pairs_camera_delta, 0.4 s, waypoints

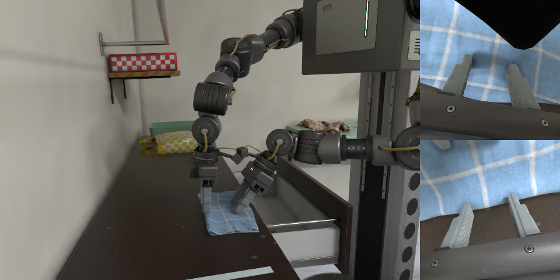R -13 174 807, -3 98 19, 13 19 -97, 48. L 76 180 819, -55 83 10, -13 -20 97, 47. Base. Camera 1162, -4 -98 -20

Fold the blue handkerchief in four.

R: position x=+0 y=+16 z=+3 rotation rx=+0.0 ry=+0.1 rz=+0.1 | L: position x=+1 y=+2 z=+0 rotation rx=+0.0 ry=+0.1 rz=-0.3 | base forward=+0 left=+0 turn_left=+0.0
